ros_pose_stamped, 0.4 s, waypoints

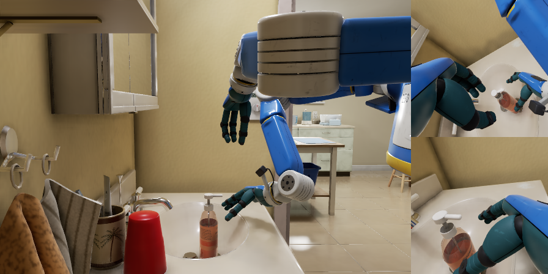R 525 -193 38, 81 12 -57, 15 -99 0, 96, tips 15 -10 124, 21 100 126, 4 104 125. L 495 -97 261, 0 0 -100, -51 86 0, 39, tips 15 -20 124, 22 -74 125, 4 -74 125. Camera 450 720 349, 15 -98 -10, -99 -15 0
right_pose: {position: {x: 0.5248, y: -0.1932, z: 0.0380}, orientation: {x: -0.885, y: -0.064, z: -0.460, w: 0.035}}
right_gripper: {position: 0.0960}
right_thumb: {thumb_x: 0.0149, thumb_y: -0.0098, thumb_z: 0.1237}
right_index: {index_x: 0.0208, index_y: 0.1004, index_z: 0.1259}
right_middle: {middle_x: 0.0040, middle_y: 0.1040, middle_z: 0.1254}
left_pose: {position: {x: 0.4955, y: -0.0966, z: 0.2611}, orientation: {x: -0.262, y: 0.965, z: -0.001, w: 0.000}}
left_gripper: {position: 0.0390}
left_thumb: {thumb_x: 0.0147, thumb_y: -0.0201, thumb_z: 0.1241}
left_index: {index_x: 0.0215, index_y: -0.0739, index_z: 0.1253}
left_middle: {middle_x: 0.0041, middle_y: -0.0743, middle_z: 0.1253}

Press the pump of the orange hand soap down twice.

right_pose: {position: {x: 0.4758, y: -0.2006, z: 0.1018}, orientation: {x: -0.884, y: -0.064, z: -0.461, w: 0.034}}
right_thumb: {thumb_x: 0.0151, thumb_y: -0.0094, thumb_z: 0.1236}
right_index: {index_x: 0.0209, index_y: 0.1024, index_z: 0.1259}
right_middle: {middle_x: 0.0041, middle_y: 0.1047, middle_z: 0.1252}
left_pose: {position: {x: 0.4955, y: -0.0969, z: 0.2610}, orientation: {x: -0.262, y: 0.965, z: 0.000, w: 0.000}}
left_gripper: {position: 0.0520}
left_thumb: {thumb_x: 0.0146, thumb_y: -0.0129, thumb_z: 0.1241}
left_index: {index_x: 0.0215, index_y: -0.0799, index_z: 0.1254}
left_middle: {middle_x: 0.0040, middle_y: -0.0803, middle_z: 0.1254}
